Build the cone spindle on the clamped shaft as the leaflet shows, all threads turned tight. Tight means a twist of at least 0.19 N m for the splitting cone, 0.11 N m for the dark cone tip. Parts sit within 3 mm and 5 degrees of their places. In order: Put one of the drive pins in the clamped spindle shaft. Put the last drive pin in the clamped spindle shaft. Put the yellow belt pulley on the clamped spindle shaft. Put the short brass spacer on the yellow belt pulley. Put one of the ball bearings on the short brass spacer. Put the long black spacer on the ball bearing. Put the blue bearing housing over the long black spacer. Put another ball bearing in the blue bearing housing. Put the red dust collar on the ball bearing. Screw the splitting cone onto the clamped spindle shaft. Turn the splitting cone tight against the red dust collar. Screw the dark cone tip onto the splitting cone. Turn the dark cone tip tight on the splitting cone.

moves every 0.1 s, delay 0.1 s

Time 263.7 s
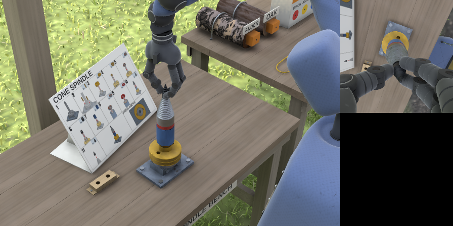C538 R497738584502600499585498448007t500485675i515514677m485516677e599626615

R501501500500546500500t500516493i500487495e503512510
R501501500500546500500
R501501500501546500500e504503503
R501501500501546500500e504496498
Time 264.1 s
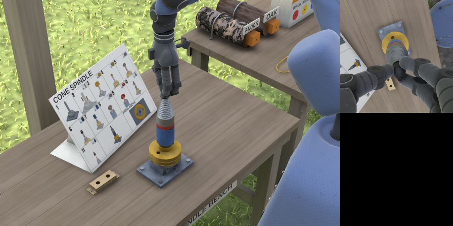C538 R498738584500600497528497404007t500485675i515514677m485516677e601629617

R501501499501546499500
R501501499500546500500e503508507
R501501499500546500500i500488495m500485494
R501501499501546500500
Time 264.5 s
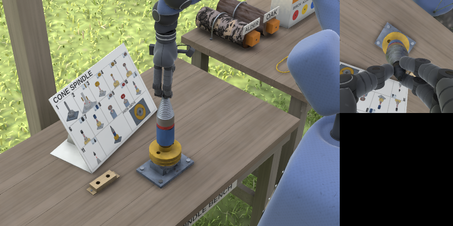C538 R499738584499600498471497404007t500485675i515514677m485515677e603629618

R501501499501546499500e501507505
R501501498501546500500e503494496
R500501498501547500500e502494496
R500501498500546500500
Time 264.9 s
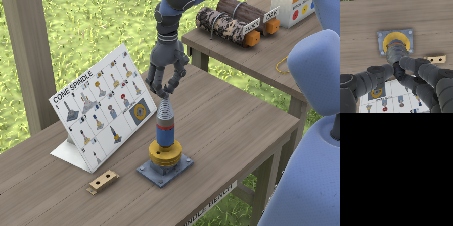C538 R499738583498600499418498442007t500485675i515514677m485515677e604630619

R500501498500546500500e499508506
R500501498500546499500e499496496
R500501498501545499500t500512495i500491497m500489496e499491493
R500501498501539500500t500504499i500497499m500496499
